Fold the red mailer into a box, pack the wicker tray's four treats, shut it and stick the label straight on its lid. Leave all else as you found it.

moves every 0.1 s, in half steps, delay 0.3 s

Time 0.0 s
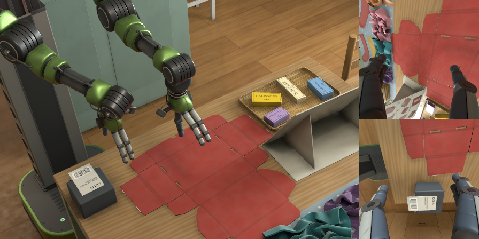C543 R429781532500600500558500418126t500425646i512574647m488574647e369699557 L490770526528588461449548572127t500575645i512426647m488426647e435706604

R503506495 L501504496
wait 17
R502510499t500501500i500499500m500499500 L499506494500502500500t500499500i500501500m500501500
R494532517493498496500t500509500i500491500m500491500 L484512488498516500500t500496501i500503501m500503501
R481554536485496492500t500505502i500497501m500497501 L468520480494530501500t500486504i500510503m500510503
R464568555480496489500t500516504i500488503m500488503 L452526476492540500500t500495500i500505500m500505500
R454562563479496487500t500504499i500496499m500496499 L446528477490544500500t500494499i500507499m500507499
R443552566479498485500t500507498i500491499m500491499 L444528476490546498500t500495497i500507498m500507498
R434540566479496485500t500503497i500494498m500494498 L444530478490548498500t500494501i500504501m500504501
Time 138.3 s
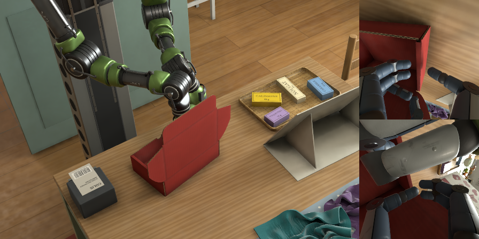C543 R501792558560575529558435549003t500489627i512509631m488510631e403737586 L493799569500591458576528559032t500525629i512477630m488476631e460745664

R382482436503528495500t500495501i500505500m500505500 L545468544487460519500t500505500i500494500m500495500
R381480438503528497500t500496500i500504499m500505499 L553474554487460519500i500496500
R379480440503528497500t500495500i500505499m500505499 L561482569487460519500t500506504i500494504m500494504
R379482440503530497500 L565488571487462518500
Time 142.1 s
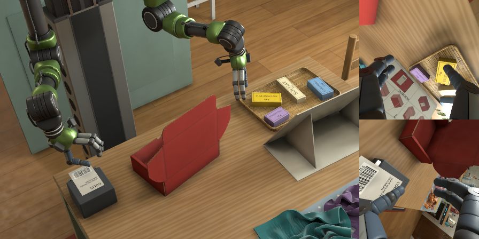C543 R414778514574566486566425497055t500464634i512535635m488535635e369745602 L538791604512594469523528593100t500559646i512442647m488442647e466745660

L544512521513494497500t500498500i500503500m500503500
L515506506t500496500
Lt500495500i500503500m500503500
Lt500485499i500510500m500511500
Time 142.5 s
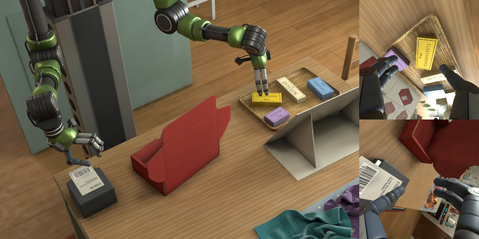C543 R414778514574566486566425497055t500464634i512535635m488535635e369745602 L557794614517598489513509599085t500551646i512449647m488449647e477743652

Lt500496500i500504500m500504500
L505526497504500501500t500504500i500499500m500499500
L510566500511498505500i500496500
L512592503513498507500
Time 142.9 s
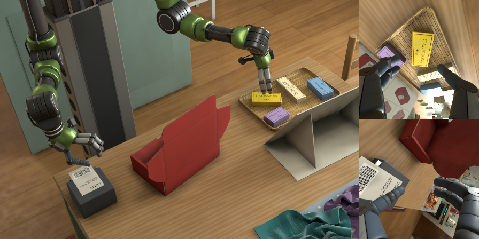C543 R414778514574566486566425497055t500464634i512535635m488535635e369745602 L559794616518598491513507599072t500543646i512455647m488455647e478742652

L510592502513498507500
L506574501
L502554500503500503500
L502536499
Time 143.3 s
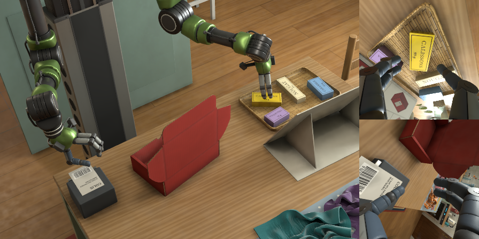C543 R414778514574566486566425497055t500464634i512535635m488535635e369745602 L560800616517598494512504599074t500546646i512455647m488455647e481742650

hold
L500510498
hold
Lt500496500i500505500m500505500
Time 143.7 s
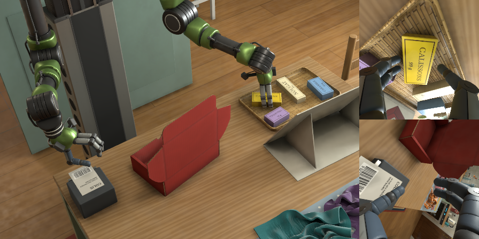C543 R414778514574566486566425497055t500464634i512535635m488535635e369745602 L561812617514599498511500599076t500547646i512454647m488454647e484740648

hold
Lt500495500
Lt500495500i500505500m500505500
Lt500495500i500505500m500505500
Lt500495500i500505500m500505500
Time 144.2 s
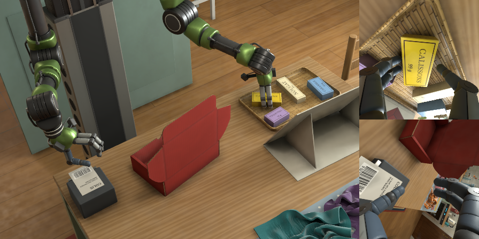C543 R414778514574566486566425497055t500464634i512535635m488535635e369745602 L561813617514599498512500599071t500545646i512457647m488457647e484740648

Lt500495500i500505500m500505500
Lt500495500i500505500m500505500
Lt500495500i500505500m500505500
Lt500495500i500505500m500505500
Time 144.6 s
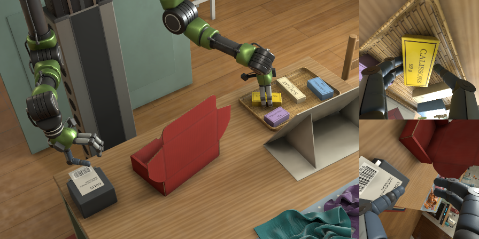C543 R414778514574566486566425497055t500464634i512535635m488535635e369745602 L560813617514599498512500599060t500539646i512462647m488462647e484740648

Lt500497499i500502499m500502499
Lt500492498i500506499m500506499
Lt500487497i500510498m500510498
Lt500486497i500511498
Li500512498m500512498
hold
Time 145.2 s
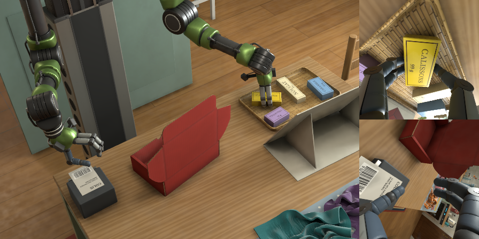C543 R414778514574566486566425497055t500464634i512535635m488535635e369745602 L560813617514599498512500599051t500534645i512466647m488466647e484740648

hold
L503466497
L501432496
L490414489499504496500
L474422479498510493500
L448436459496516491500
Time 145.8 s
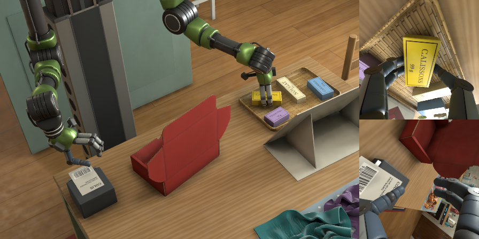C543 R414778514574566486566425497055t500464634i512535635m488535635e369745602 L560812617514599498511500599050t500533645i512466647m488467647e484740648

L424448440494518490500
L405460425492518490500
L397470417490518489500
L397482417488520489500
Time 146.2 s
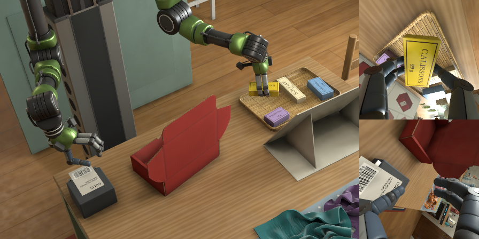C543 R414778514574566486566425497055t500464634i512535635m488535635e369745602 L555797612518598496517501598050t500533645i512466647m488467647e479742650

L400492420488520491500
L399498424487520493500
L398500421487522493500
L394500421489522495500
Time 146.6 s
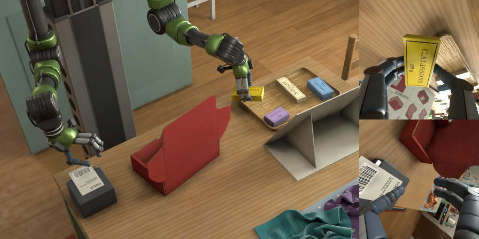C543 R414778514574566486566425496055t500464634i512535635m488535635e369745602 L538791599524596488529505596050t500533645i512466647m488467647e469744654

L392500418488522497500
L391502416488522499500
L391502416485522501500
L389502413489524502500
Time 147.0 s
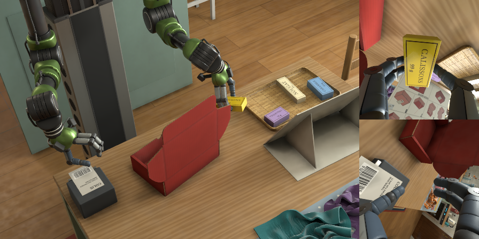C543 R414778514574566486566425497055t500464634i512535635m488535635e369745602 L521791585526594479540509591050t500533645i512466647m488467647e464745657

L389502413493524504500
L390502411497524505500
L392502410497522505500
L394502410499522506500
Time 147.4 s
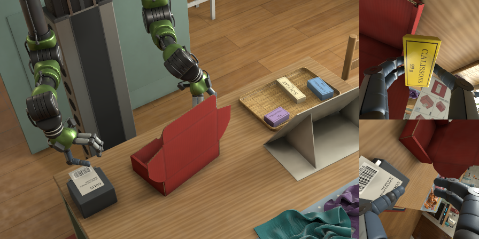C543 R414778514574566486566425497055t500464634i512535635m488535635e369745602 L502790571524592469552515584050t500533645i512466647m488467647e462745655

L396504411501522504500
L400508405507522504500
L407518399516522504500
L429546404526520504500
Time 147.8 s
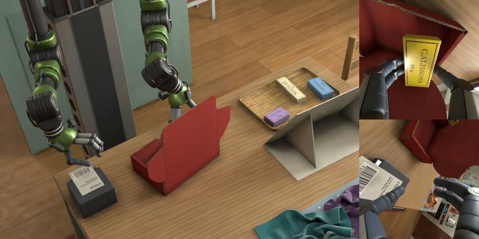C543 R414778514574566486566425496055t500464634i512535635m488535635e369745602 L483790556517592466562517577050t500533645i512466647m488467647e461743647

L452578420532516504500
L475610449530510503500
L490620475524506504500
L499600494518502502500
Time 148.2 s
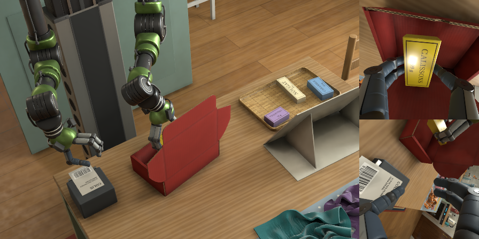C543 R414778514574566486566425497055t500464634i512535635m488535635e369745602 L469793541513595471570512570050t500533645i512466647m488467647e457738629

L502564499514502501500t500490498i500509498m500509498
L504530499t500497500i500503500m500503500
L503514497t500501500i500499500m500499500
Lt500502500i500498500m500498500
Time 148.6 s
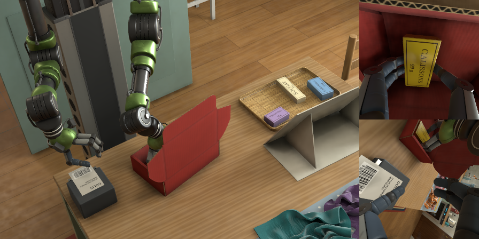C543 R414778514574566486566425496055t500464634i512535635m488535635e369745602 L466812535510599487573502568050t500533645i512466647m488467647e455727610

Lt500503500i500496500m500496500
Lt500504500i500496500m500496500
Lt500506500i500495500m500495500
hold
Lt500503500
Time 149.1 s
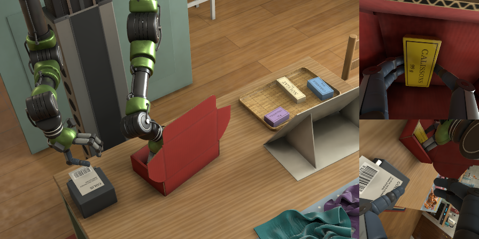C543 R414778514574566486566425496055t500464634i512535635m488535635e369745602 L466814536510599490573500568055t500536645i512464647m488464647e455724605

hold
hold
hold
L500470498494500501500
L500436502485500501500
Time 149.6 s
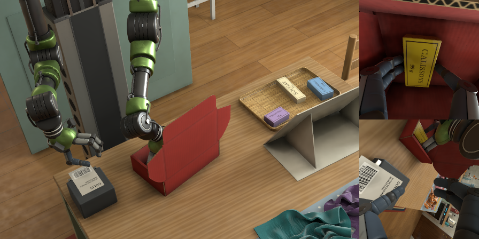C543 R414778514574566486566425496055t500464634i512535635m488535635e369745602 L466814536510599490573500568065t500542645i512460647m488460647e455724605

L504406515480500499500
L517396541480502499500
L534408562484504498500
L553442571490506498500
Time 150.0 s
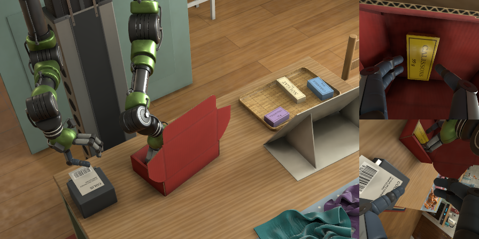C543 R414778514574566486566425496055t500464634i512535635m488535635e369745602 L466808535510598485573503568065t500542645i512460647m488460647e455728610

L566476568497506497500
L573496563501506496500
L574502561503506497500
L573504563507506498500
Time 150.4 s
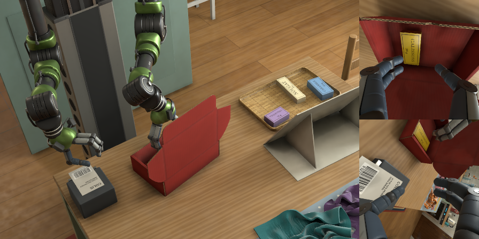C543 R414778514574566486566425497055t500464634i512535635m488535635e369745602 L471793545510596476575508565065t500542645i512460647m488460647e458738629

L575504564511506498500
L576504562515506499500
L578504560516506500500
L578504560516504502500
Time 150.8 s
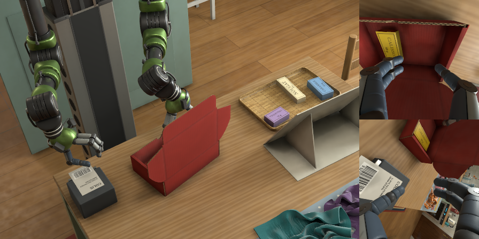C543 R414778514574566486566425496055t500464634i512535635m488535635e369745602 L482793555511597477577506563065t500542645i512460647m488460647e461742641

L578504560514504503500
L580504561510506502500
L579504563506506501500
L582502561502506499500
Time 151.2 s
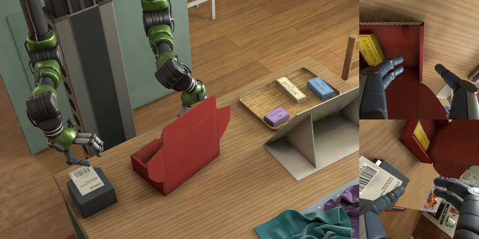C543 R414778514574566486566425497055t500464634i512535635m488535635e369745602 L494793566509598485580502561065t500542645i512460647m488460647e463743646

L582504561500506498500
L584504560500506498500
L586506560
L587504556500506498500
